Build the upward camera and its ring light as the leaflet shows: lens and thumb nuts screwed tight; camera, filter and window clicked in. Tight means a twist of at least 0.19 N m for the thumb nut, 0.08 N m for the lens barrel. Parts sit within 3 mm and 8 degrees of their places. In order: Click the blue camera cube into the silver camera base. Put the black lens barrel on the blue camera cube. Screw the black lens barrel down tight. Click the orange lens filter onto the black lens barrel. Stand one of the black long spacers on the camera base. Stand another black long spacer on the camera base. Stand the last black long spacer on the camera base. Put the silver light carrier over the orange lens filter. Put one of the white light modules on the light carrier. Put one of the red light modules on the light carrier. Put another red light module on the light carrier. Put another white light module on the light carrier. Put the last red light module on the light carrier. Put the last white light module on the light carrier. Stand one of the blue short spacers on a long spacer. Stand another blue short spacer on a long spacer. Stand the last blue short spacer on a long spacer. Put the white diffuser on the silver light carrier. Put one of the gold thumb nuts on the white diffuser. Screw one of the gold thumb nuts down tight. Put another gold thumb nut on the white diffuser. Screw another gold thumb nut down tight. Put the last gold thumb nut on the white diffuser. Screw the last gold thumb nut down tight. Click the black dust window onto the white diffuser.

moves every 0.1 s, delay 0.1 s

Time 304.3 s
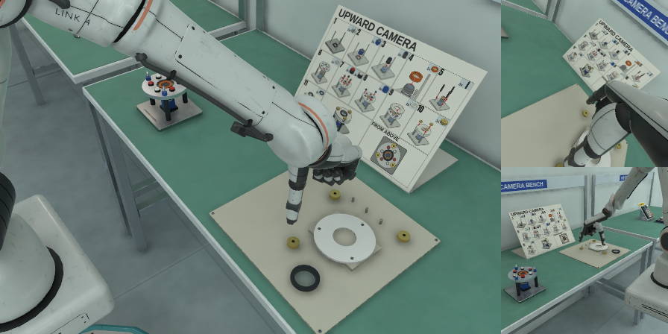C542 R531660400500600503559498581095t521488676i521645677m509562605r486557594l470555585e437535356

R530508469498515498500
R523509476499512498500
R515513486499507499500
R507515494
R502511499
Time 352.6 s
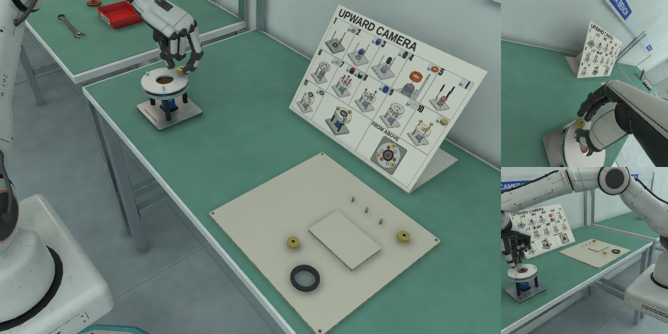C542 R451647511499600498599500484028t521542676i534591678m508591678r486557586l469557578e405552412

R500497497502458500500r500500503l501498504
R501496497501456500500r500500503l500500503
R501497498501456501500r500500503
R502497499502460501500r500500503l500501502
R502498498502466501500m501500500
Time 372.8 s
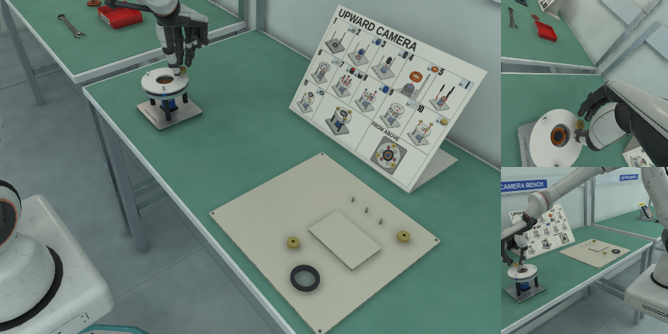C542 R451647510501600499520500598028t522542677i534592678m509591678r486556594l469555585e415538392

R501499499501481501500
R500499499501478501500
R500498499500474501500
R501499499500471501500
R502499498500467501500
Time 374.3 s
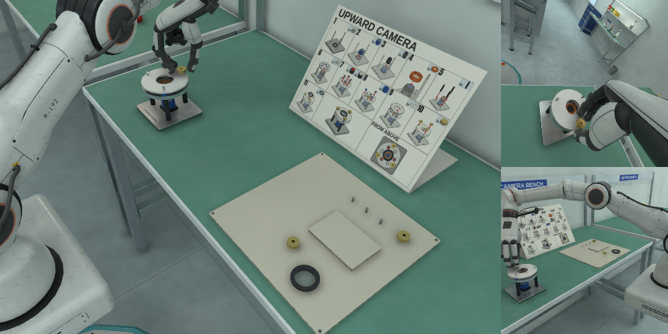C542 R452648511501600501400501507028t522542677i534591678m509591678r485557594l469555585e436583423

hold
R498499497499500500500
hold
hold
R501499499t500506500i500494500m500496500
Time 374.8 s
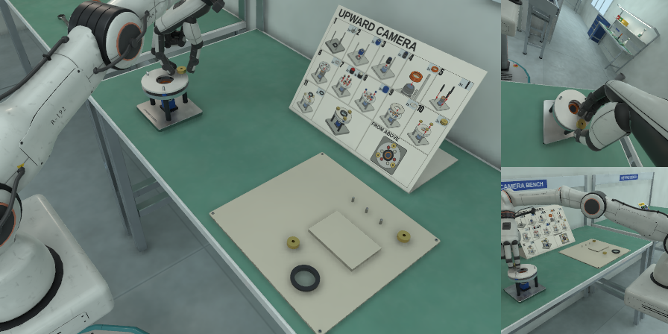C542 R452649511500600500400500503028t522542677i534591678m509591678r485557594l469555585e436586424

hold
R501499499501499500500t500506500i500494500m500496501
R499498498501501500500t500500499i500494500m500496501
R499499498500509500500i500499500m500495500
R499498499500516500500m500494499
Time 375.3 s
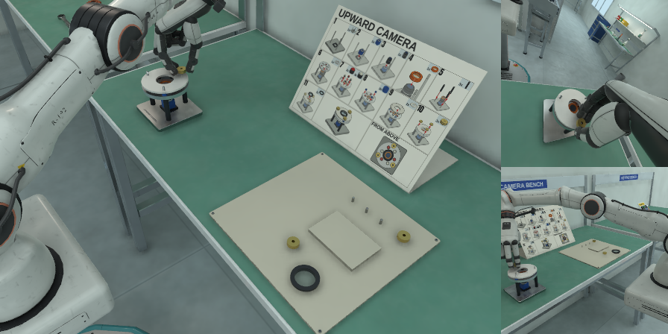C542 R452649511500600500400500505018t522545677i534584679m509586679r485557594l469555585e436583423

R500498499501521500500t500506499i499496499m500499499r500501499l501500499
R501498498501527500500t501511498i499493498m500497498r500501497l501501497
R501497497501532500500t502516497i499492498m500496498r500500496l501501496
R500497498502536500500m500495498r500500496l501501496
R500497498502539499500r500500496l501501496
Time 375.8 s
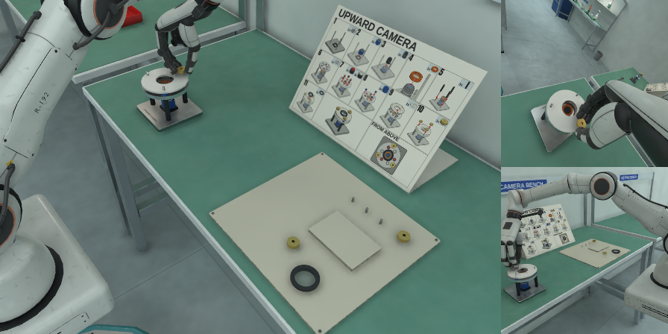C542 R452649511500600498415501552016t520547677i535583679m509584678r486557590l470556581e432560410

R499497498502540499500t503513496r500501496l501501497
R499497498502541499500i498492497m500494497r500501496l500501497
R499497499502539499500r500501496l500501497
R499496499502535498500
R499496499502529498500t504513497r500501496l500501497
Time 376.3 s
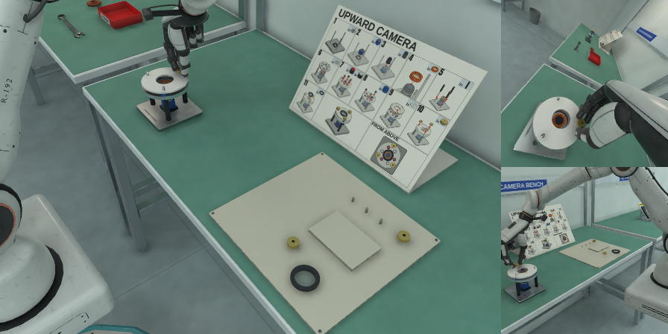C542 R452649510499600498473501596015t520547677i534583678m509584678r486558584l469558576e421543397

R499496499502526499500
R499496499501522499500t504513496r500501497l500501497
R499497499500519498500
R499497499500517498500r499502499
R499496499501516499500
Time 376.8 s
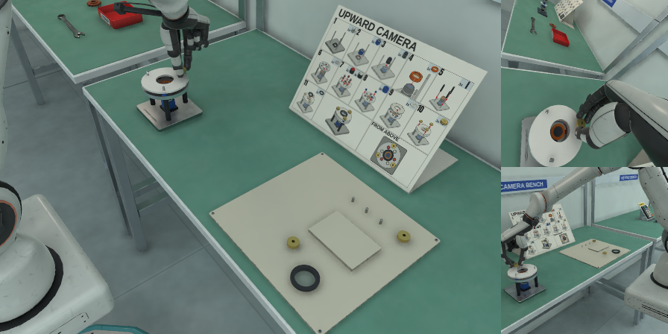C542 R452649510499600499517501599015t521547676i535584678m509584678r486559580l469559572e415539393

R499496499501515499500
R499497499500514499500
R499496500500514499500
R499496500500515499500
R500496500500516499500
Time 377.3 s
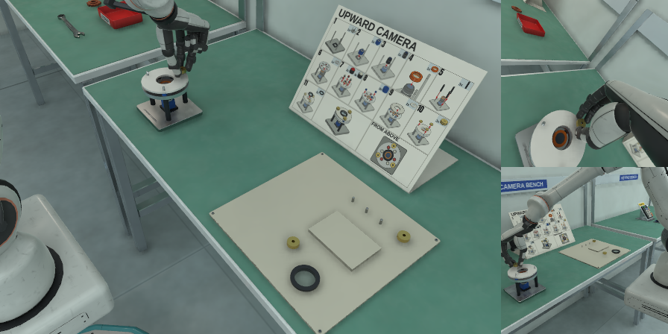C542 R452649510499600500544501590015t521547676i535584678m509584678r485560580l469559572e412538392

R500496500500518499500
R499496500500522499500
R499496500500525499500
R498496500500533499500
R497496500500540499500
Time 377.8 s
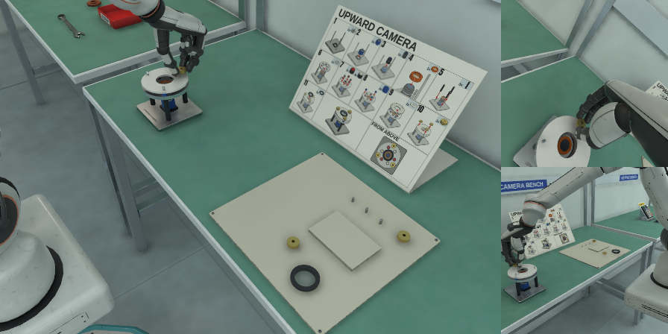C542 R452649510499600500577501564015t521547676i535584678m509584678r485560580l469559572e408540397

R497497501500543498500
R497497501499543498500
R497497501499542499500
R498498501499542500500
R498498501499541500500t504512497i497490497r500501499
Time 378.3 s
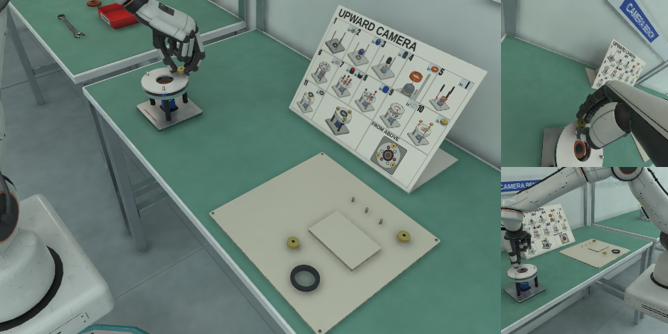C542 R452649510500600501599500489015t521548676i535584679m509585678r485560580l469559572e405554414

R499498501499538500500
R499499500499534500500
R500499500500531500500
R500499500500526500500
R501498499500520501500
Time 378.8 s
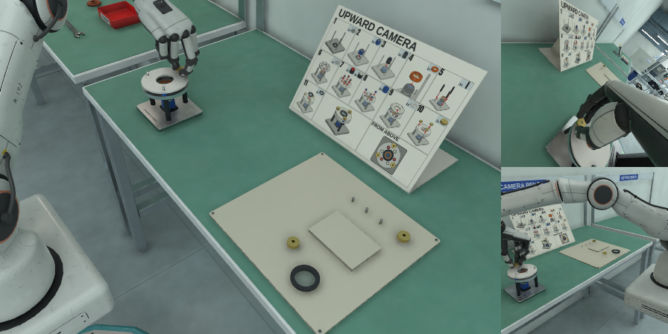C542 R452649511501600500572500430015t522548676i534585679m509585678r486561579l469559572e409578430

R501498498500516501500
R501498498500509500500
R500498498500503500500
R500498498
hold
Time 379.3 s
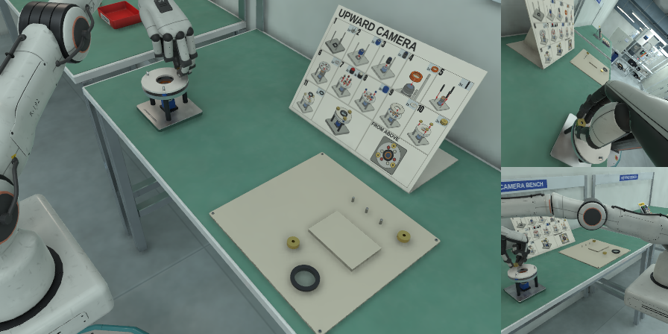C542 R452649511501600500557500418015t522548676i534585679m509585678r486561579l469559572e411589434

Rt502508498i499492498m500496499
Rt501502499i500498499m500499499
R501497498500499500500t500499500i500501500m500501500
R500497499500492500500t500499500i499502500m500501500
R499496499500485500500t500499500i499502500m500502500
R498495499501480500500t500498500i500503500m500502500
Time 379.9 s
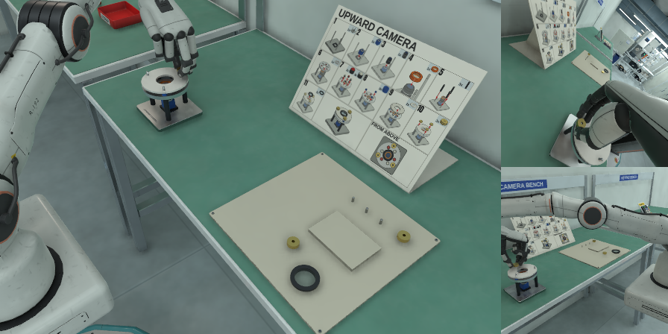C542 R452649511500600499563499423019t522546677i534587679m509587678r486561579l469559572e410582431

R498495499501476500500t500495500i500506500m500505500r500499502l500499502
R498495499501472500500t500496500i500505499r500498506l501498505
R498496498501467500500i500502499r500498505l502496506
R498496497501465500500r500498509l501498507
R499496497501461500500
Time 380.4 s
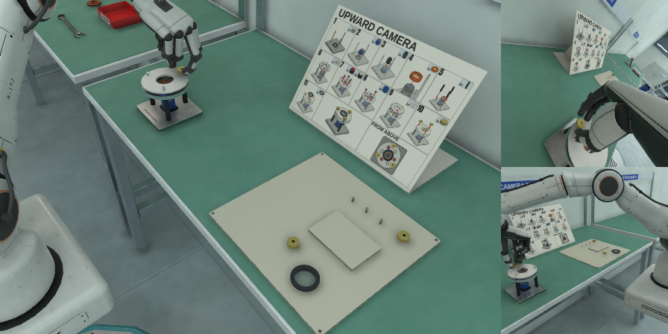C542 R451648511500600499594500465029t522542676i534592678m509592678r486558585l470556578e405557417

R500497498501459499500r500499506l500500505
R501497498501458499500t499500500r500500503
R501497498501458500500r500500502
R502496498501457501500r500500501l501500501
R502497498501458501500i500499500
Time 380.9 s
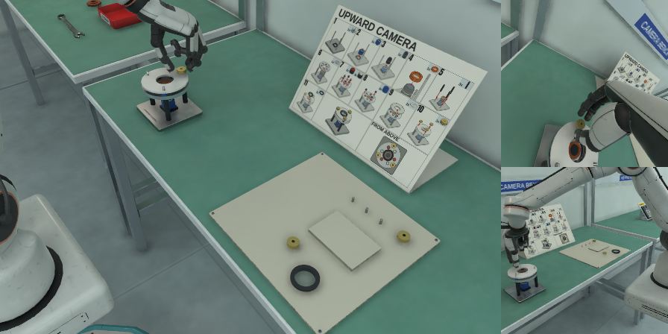C542 R451648511500600498591501543029t521541676i534592678m509592678r486557593l469556584e407541399

R502497498502465500500
R502498498502471500500
R501498498501477501500
R501499498501481501500
R501499498501483501500
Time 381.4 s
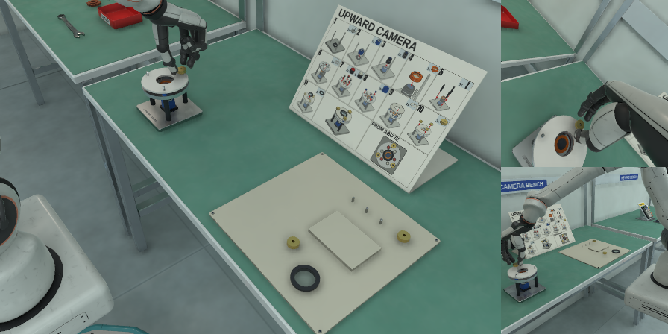C542 R452647510501600499552501585029t521541676i534591678m509592678r486557594l470555584e411538392

R501498499501485501500
R501498499501486500500
R500499499501486500500
R501499498500486501500
R501499499500485501500
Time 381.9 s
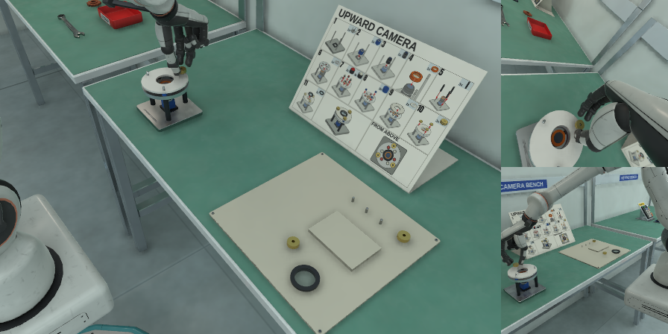C542 R452647510501600500526500597029t521541676i534591678m509592678r486557594l470555584e414538392

R500499499501483501500
R500499499500481501500
R501499499500479501500
R501501499500476501500
R501503499500471501500
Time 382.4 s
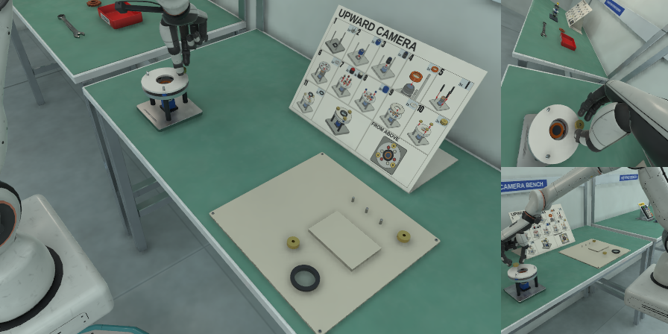C542 R452647510501600499491501600029t521541676i534591678m509592678r486557594l470555584e419541395

R501504499500471502500
R500502499501482502500
R500500498
R500498498500500501500
hold
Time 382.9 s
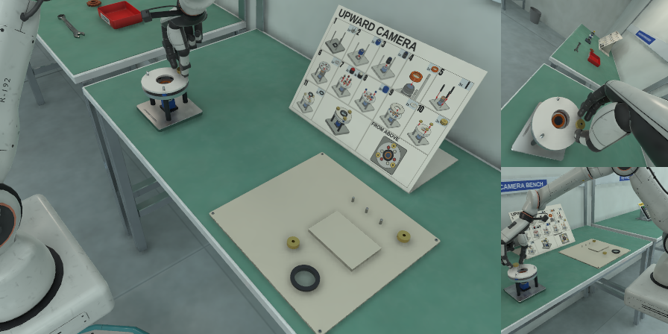C542 R452649510501600501459500591029t521541676i534591678m509592678r486557594l470555584e424546399

hold
R500500498t500503500i500497500m500495499
R500501498t500505500i500495500m500494499
Ri500495500m500494500
R500499499500502501500t500504500i500495500m500496500
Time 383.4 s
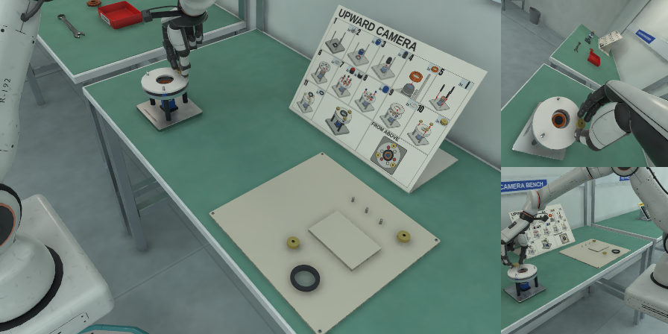C542 R452649510500600500460500592021t521545677i534587678m509587678r486557594l470555584e424546399

R499498499500514500500t500499500i500495500m500495500
R499498499500526500500i500494500m500499500
R499498499500528500500t501505499i499498499m500499499
R500498499500526499500t502511498i499498499m500497498r500500496l500501497
R500498499501523498500t502515496i499497498m499494497l501500496
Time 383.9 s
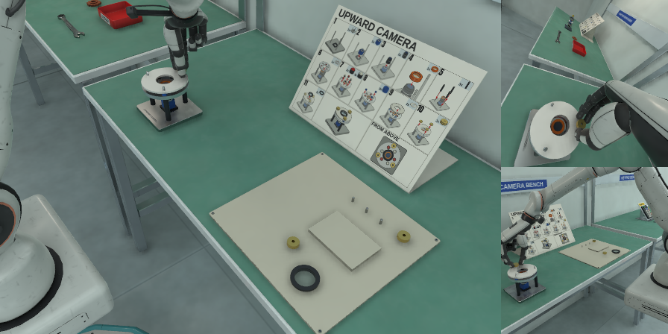C542 R452649510498600499495501600017t521545677i534583678m509585678r486557593l470556584e418541394

R500498499501519498500t501513496i499495498r500500496l501501496
R500498499500517499500t501513496i499494498m500493497r500500496l501501496
R500498499500516499500r500500496
R500498499500515499500r500501496l500501497
R500498499500513499500r500501496l500501497
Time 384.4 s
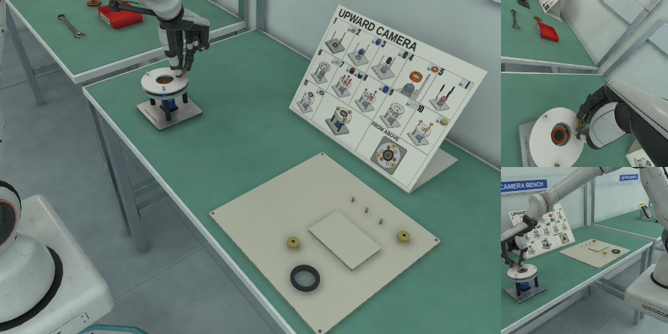C542 R452650510499600500529501596016t522547676i534583678m509585678r486557586l470557577e414538392

R500498499500513499500
R500497499500515499500r499501496l500501497
R500497499500516499500
R500497500500518499500
R500497500499522499500r500502499l500501499
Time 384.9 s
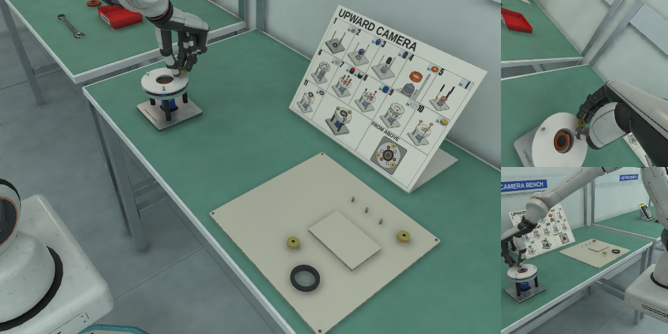C542 R452649510499600500555501584016t522547676i534583678m509585678r486558581l469559573e411538393

R500497500499526499500
R499497499500534499500
R498497499500541499500r499502499
R497498499499544499500
R497499500499543499500
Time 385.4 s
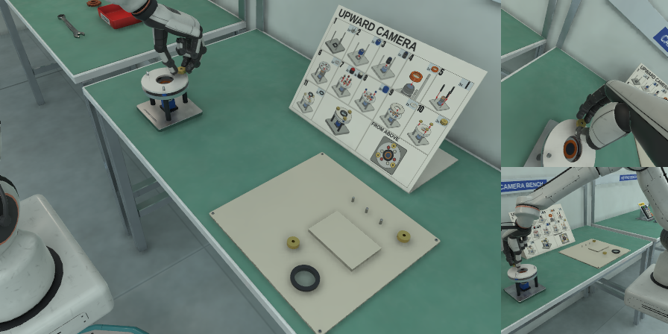C542 R452649510499600501594501535016t521547676i534583678m509585678r485561580l469560572e406544403

R497499500499542499500
R497499500498542500500
R498499500498540500500
R498500500499538501500
R499500499499534501500
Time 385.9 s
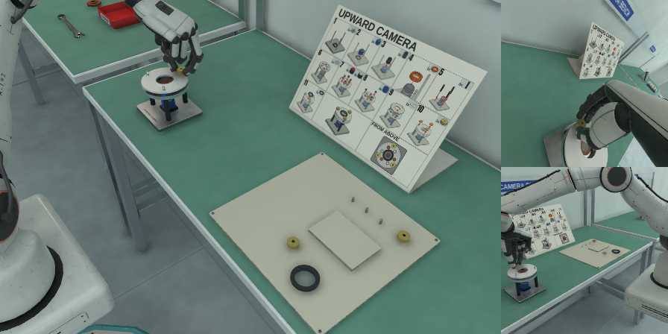C542 R452649511501600501591499458016t521548676i534584678m509586678r485561579l469560572e406564422

R499500499499530501500
R499500499499524501500
R500499498499519501500
R500499498500515502500
R500500498500509502500
